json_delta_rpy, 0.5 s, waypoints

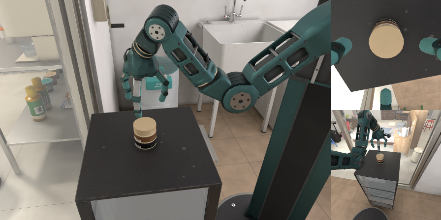R 344 -413 159, 0 0 -100, 0 100 0, 99, tips 0 -58 153, 50 29 153, -50 29 152. Camera 786 3 535, -66 -50 -56, -60 80 0

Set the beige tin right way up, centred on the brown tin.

{"done": true}
